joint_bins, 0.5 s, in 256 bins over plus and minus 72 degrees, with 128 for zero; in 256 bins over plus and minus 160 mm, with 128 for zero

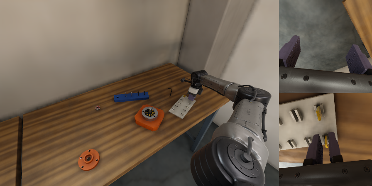R joints 105 125 -114 67 -93 76 -31, 6 -837 899, 0 0 -100, -42 -91 0, 16. L joints 101 27 -86 97 100 -98 71, 517 82 1158, 0 0 -100, 0 -100 0, 94. Torso joints 358. Base. Head -75 40. Camera 182 -82 1517, 20 -74 -65, -97 -26 0

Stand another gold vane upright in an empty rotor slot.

128 128 128 128 128 128 128 0 128 128 128 128 128 128 128 255 128 128 128 128 128 128
